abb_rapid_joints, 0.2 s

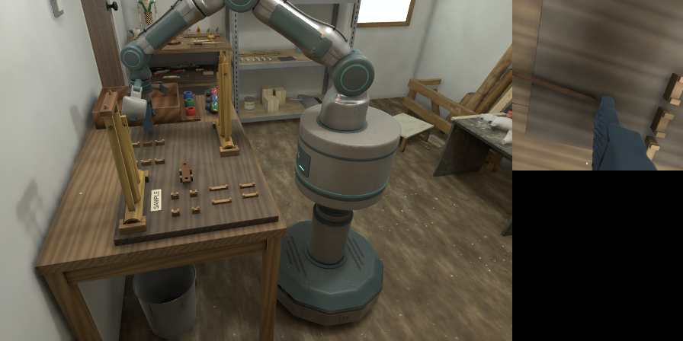R joints 11 51 74 0 54 -11, 693 -129 816, 1 -1 -100, -1 100 -1, 80. Torso joints 101. Base. Camera 515 975 1356, -15 -81 -56, -98 18 2
MoveAbsJ [11.0,51.1,74.2,-0.2,54.0,-11.3], vmax, fine, tool0;
g_MoveTo 80.0;
Set_torso [101.1];
Set_base [0.0,0.0,0.0];

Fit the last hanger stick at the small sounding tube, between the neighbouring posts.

MoveAbsJ [11.7,48.8,76.5,-1.1,52.0,-23.0], vmax, fine, tool0;
g_MoveTo 59.0;
